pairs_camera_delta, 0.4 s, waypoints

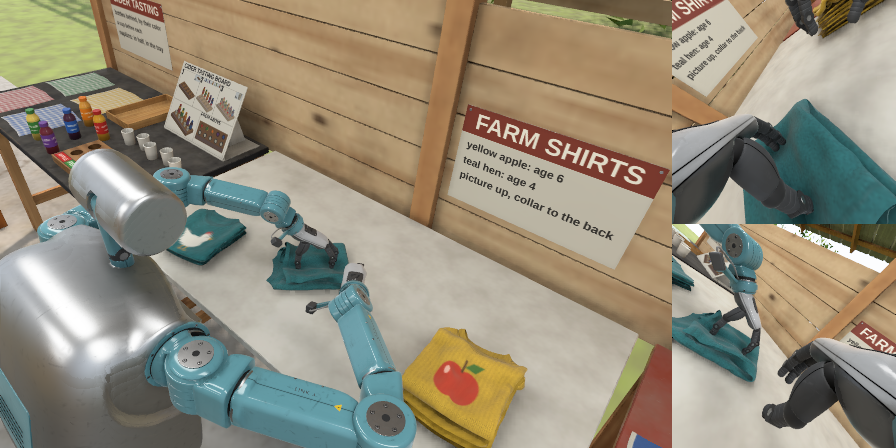R 40 164 1130, 3 47 88, 19 -87 46, 44, tips 15 17 124, 21 77 126, 4 76 125. L -61 117 1317, -4 80 60, -99 4 -12, 80, tips 15 0 124, 21 -95 125, 4 -95 125. Base. Camera 906, 4 -80 -60

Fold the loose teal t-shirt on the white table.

R: position x=+0 y=+0 z=+0 grip=+1 thumb thumb_x=+0 thumb_y=+0 thumb_z=+0 index index_x=+0 index_y=+0 index_z=+0 middle middle_x=+0 middle_y=+0 middle_z=+0 | L: position x=-1 y=+1 z=+2 rotation rx=+0.7 ry=-14.3 rz=-10.3 grip=-1 thumb thumb_x=+1 thumb_y=-1 thumb_z=+1 index index_x=+0 index_y=+1 index_z=+1 middle middle_x=+0 middle_y=+1 middle_z=+0 | base forward=+0 left=+0 turn_left=+0.0
